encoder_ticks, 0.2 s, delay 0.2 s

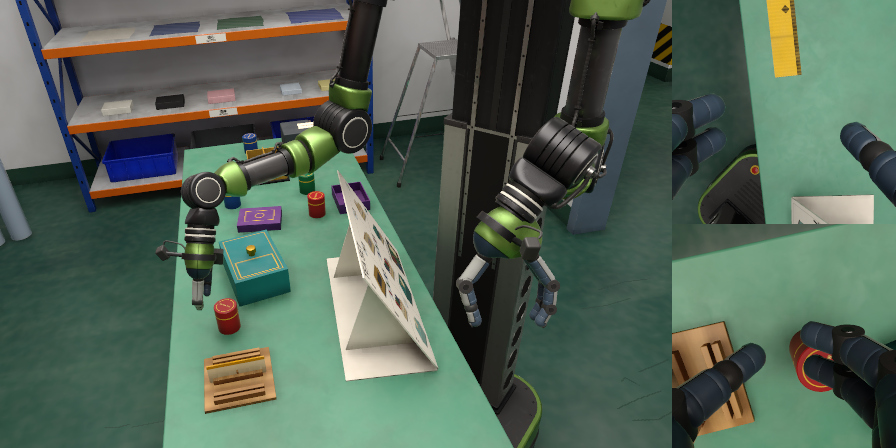R joints 16 9 80 27 -66 110, 571 -334 130, 5 -20 -98, -72 -69 10, 22, tips 0 -20 145, 12 19 147, -12 19 146. L joints 11 -10 133 25 -86 117, 469 276 334, 29 24 -93, 64 -77 -1, 72, tips 0 45 145, 12 -44 147, -12 -44 147. Torso joints 819. Base. Camera 1048 464 867, -64 -55 -54, -63 78 -5
2226,2155,2961,2359,1303,3305,22,0,-20,145,12,19,147,-12,19,146,2174,1938,3565,2334,1071,3379,72,0,45,145,12,-44,147,-12,-44,147,819,0,0,2048

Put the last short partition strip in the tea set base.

2232,2152,2963,2364,1301,3299,22,0,-20,145,12,19,147,-12,19,146,2166,1934,3572,2328,1072,3385,72,0,46,146,12,-44,147,-12,-44,147,819,29,55,2115
